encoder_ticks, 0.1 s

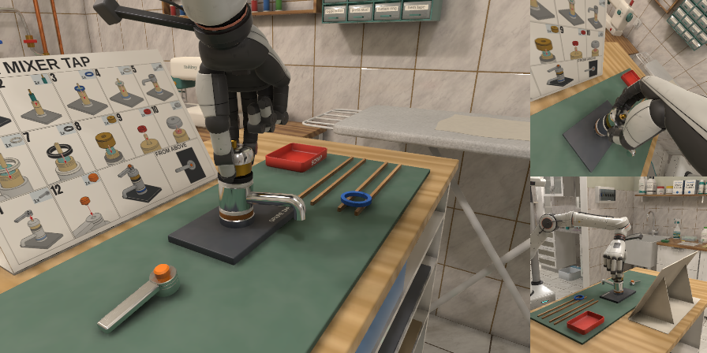R joints -45 34 63 -73 112 66, 602 358 119, -1 -1 -100, 57 -82 0, 41, tips 21 35 176, 34 97 178, 9 97 178, -14 57 92, -30 56 83. Torso joints 367. Camera 181 697 296, 68 -65 -35, -69 -72 -2
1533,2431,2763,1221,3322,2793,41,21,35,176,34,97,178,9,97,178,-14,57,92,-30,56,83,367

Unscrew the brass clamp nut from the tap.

1538,2334,2907,1308,3093,2759,25,25,68,166,32,79,173,8,80,172,-14,57,88,-29,56,79,367
